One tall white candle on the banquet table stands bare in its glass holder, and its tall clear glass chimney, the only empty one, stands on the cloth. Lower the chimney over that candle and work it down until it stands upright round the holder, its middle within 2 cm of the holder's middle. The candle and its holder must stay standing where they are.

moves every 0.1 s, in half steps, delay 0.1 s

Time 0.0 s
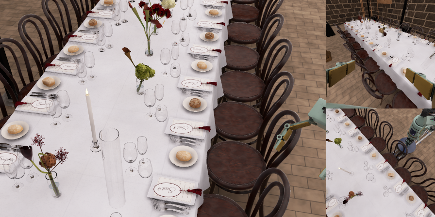C541 R623745463443563448441513580176e758613521

hold
B504500500
B515500500
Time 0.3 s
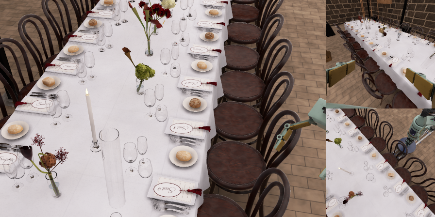C541 R623745462443563448441513580176e758613521

B530500500
B544500501
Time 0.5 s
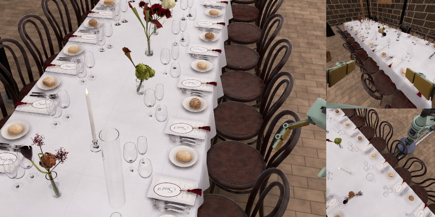C541 R620745463442563448441512580176e756613522

B553500501
B557500501
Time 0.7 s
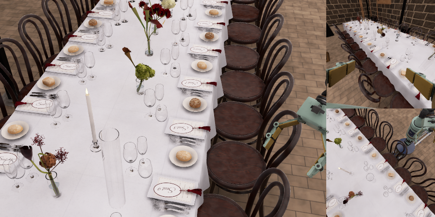C541 R610745465442563448441512580176e748613523

B557500500
B552500500
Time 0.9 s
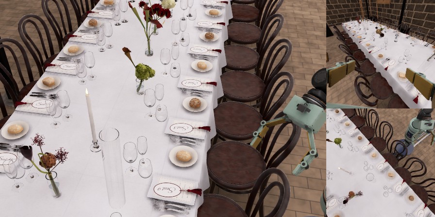C541 R599745467443563448441513580176e737613525

B543500500
B525500501
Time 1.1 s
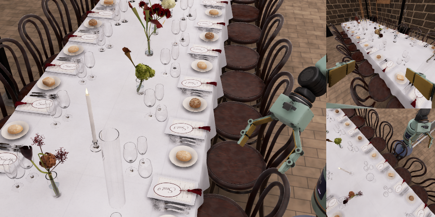C541 R588745469443563448441513580176e725613527

hold
hold
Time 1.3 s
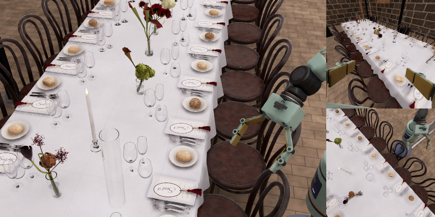C541 R583746470444564447441513579176e718613528

hold
hold
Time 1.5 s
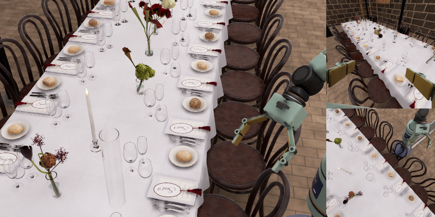C541 R585745469443563448441513580176e719613528

hold
hold
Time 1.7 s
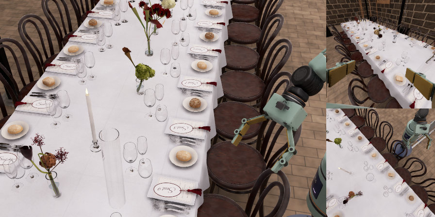C541 R585745469443563448441513580176e719613528

hold
hold
hold
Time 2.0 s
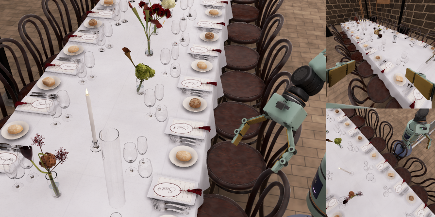C541 R584745469443563448441513580176e719613528

R499500517500504500500
R495500537500508500500
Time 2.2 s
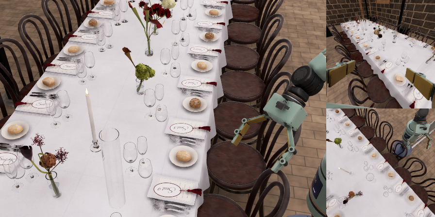C541 R584745469443563448441513580176e719613528

R493500567499512502500
R488502589499516502500
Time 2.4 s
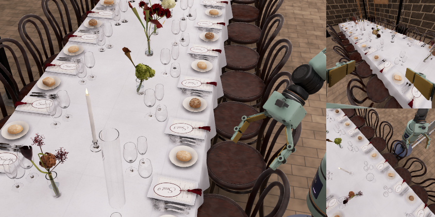C541 R584745474441563449443513581176e720613529

R487504606500520503500
R485502615502522501500
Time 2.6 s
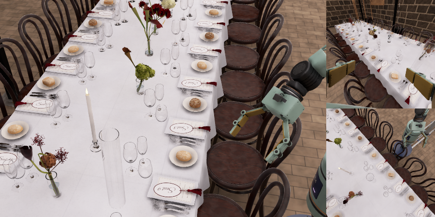C541 R583745484438562452448514584176e721613529

R482504618502524501500
R481504620503524503500
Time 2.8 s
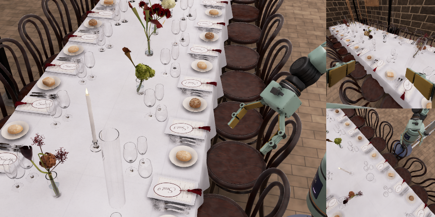C541 R581745496435561456454514588176e722613529

R475510617503524503500
R467512614503524503500
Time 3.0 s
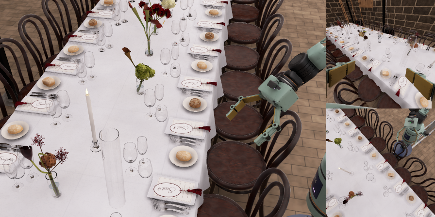C541 R579746508431560460460514591176e722613529

R456520609503522503500
R444528602502518501500
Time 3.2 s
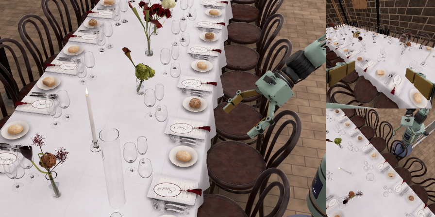C541 R576747519428560465466514593176e719613530

R428538589502514501500
R417546574
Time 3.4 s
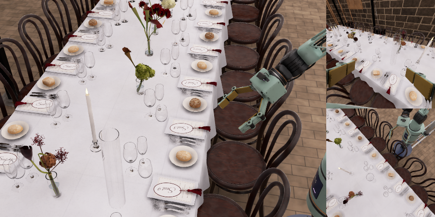C541 R570751529426559468470515594176e711613532

R407552555
R404556540502502501500
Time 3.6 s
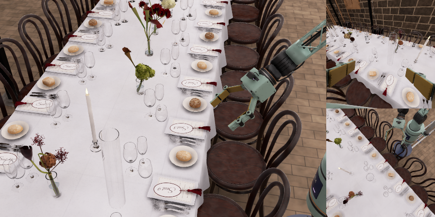C541 R562756536426560469472515595176e699614537

R400560523500500503500
R399560512502498504500
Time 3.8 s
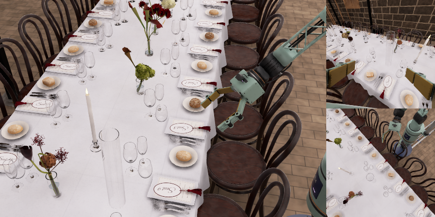C541 R552761540426560468471515595176e686617542

R397562505502496507500
R398562500502496507500
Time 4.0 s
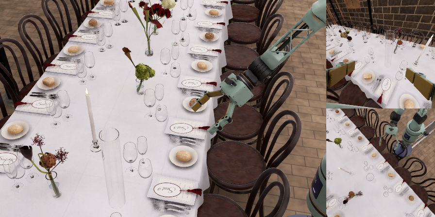C541 R542768541426559467469514594176e673621546

R396564499501496508500
R397562495502494510500
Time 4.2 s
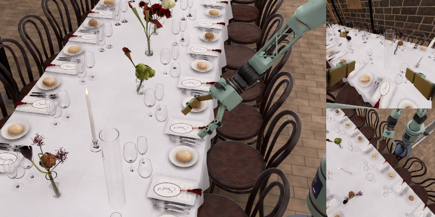C541 R532774541426558465467514593176e660626549

R397562495502496510500
R397562495502496510500
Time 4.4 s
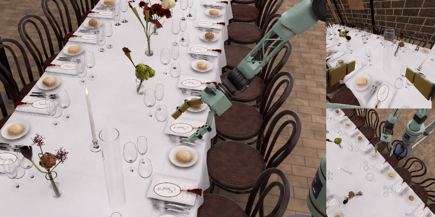C541 R521781541426556464464512592176e648632552

R399562493503496513500
R397562492503496513500
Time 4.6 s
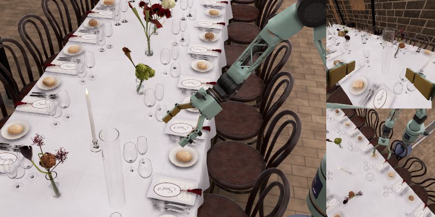C541 R511787540425555462462511592176e637639554

R398562488503496513500
R398562485504496514500
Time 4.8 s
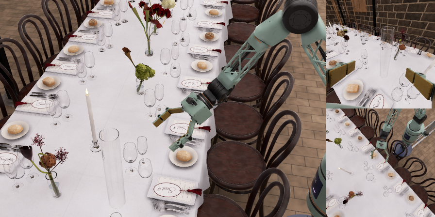C541 R500793540424552461459509591176e627646556

R398564485504498514500
R399560483504498514500
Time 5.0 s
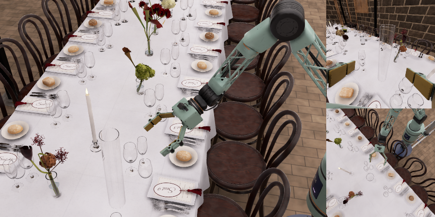C541 R490800539423550460457506590176e617654557

R406554478503498513500
R416548476504498511500
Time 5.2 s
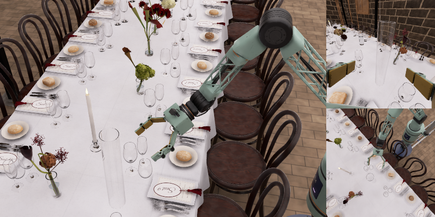C541 R480805537422548459455503589176e608663557

R438536477502498510500
R459522481
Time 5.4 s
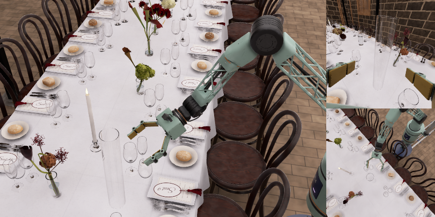C541 R472810535421546459454501589176e601670556

R479510488
hold
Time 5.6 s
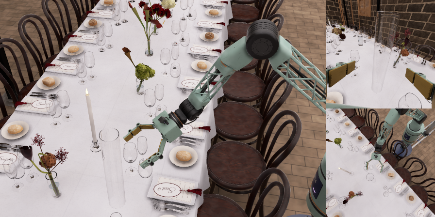C541 R468812534421544458454500589176e598674556

hold
hold
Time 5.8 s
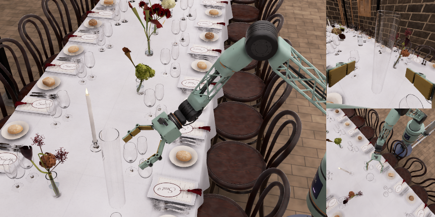C541 R468812533420544459454500589176e597675555

R490506494502500501460
R479512488500500500460
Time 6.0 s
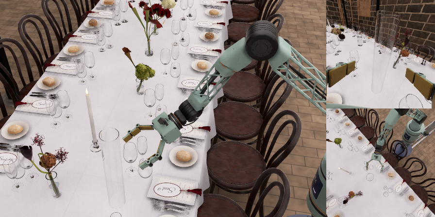C541 R468812533420544459454500589176e597675555

R463520479500500500460
R451524472500500500460
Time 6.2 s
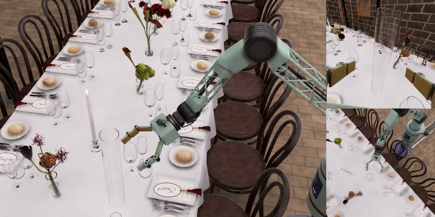C541 R465814531420544459454500589170e596676554

R437532466500500500460
R434538463500500500463
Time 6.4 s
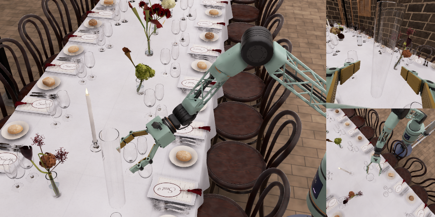C541 R460816528421544458453500589142e593680553

R440532468
R454524474500502503500
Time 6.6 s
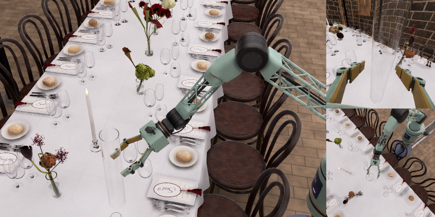C541 R453820525421545458453501588113e588685550

R466518482
R476512488
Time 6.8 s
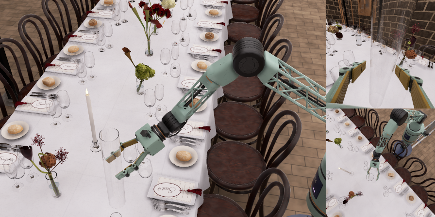C541 R448823522421544458453500588112e585690549

R488506495
hold
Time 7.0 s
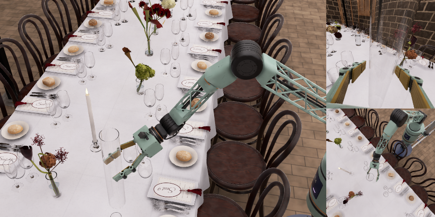C541 R446824521421544458453500588112e584692547

R500500500
R501500498500500500460
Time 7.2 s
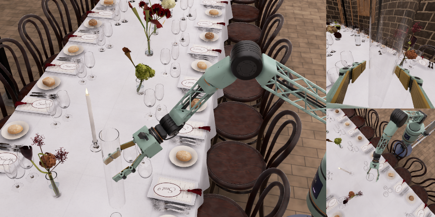C541 R446824521420544458454500589112e584692547

R500500500500500500460
R500500500500500500460
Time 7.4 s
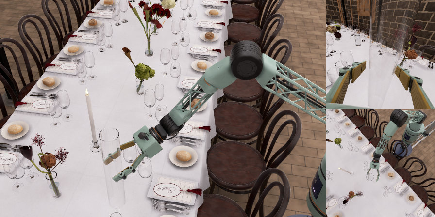C541 R446824521420544458454500589112e584692547

R500500500500500500460
R500500500500500500460
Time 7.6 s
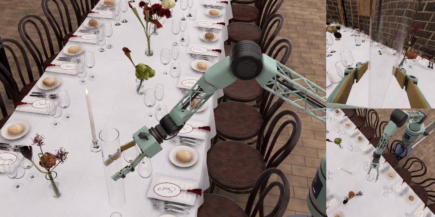C541 R446824521420544458454500589088e584692547

R500500500500500500460
R500500500500500500490
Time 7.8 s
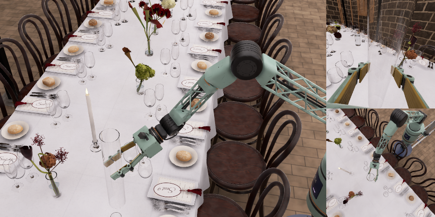C541 R446824521420544458454500589082e584692547

R500500500500500500490
R500500500500500500490
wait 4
R498482499
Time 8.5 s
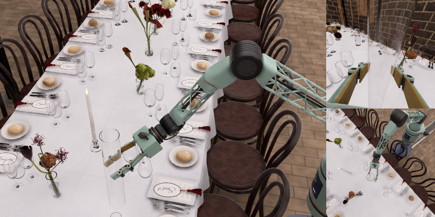C541 R446824521421544458454500589081e584692547

R498462499
R501428498
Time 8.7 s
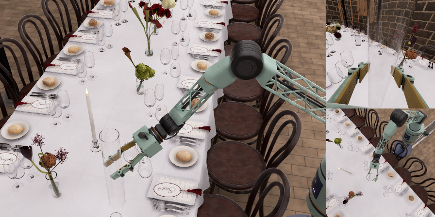C541 R446823521420544458454500589081e584692547

R503404500
R502384501502502501500
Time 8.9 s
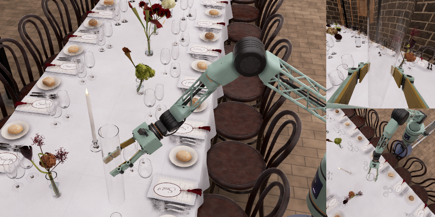C541 R446815521420544458454500589081e586688547

R500380500
R500378500499504502500
